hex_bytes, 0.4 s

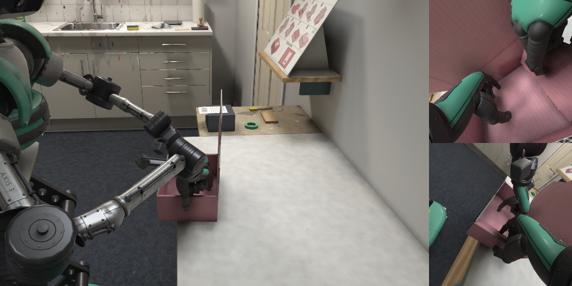R -66 559 800, 1 100 1, 1 -1 100, 17, tips 16 29 123, 15 77 125, 6 43 70, -10 40 63, -21 39 57. L -50 598 938, 0 100 0, -100 0 1, 40, tips 15 -9 124, 14 -85 125, 6 -43 72, -10 -40 65, -21 -40 58. Base. Camera 1415, 0 43 90, 100 -1 0

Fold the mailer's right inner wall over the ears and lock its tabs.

8027DD7DD80E7FD801E128008008008037F17FE8008008008008008008008008008008008008008008008AC800800800800800800800800800800800800800800800800800800
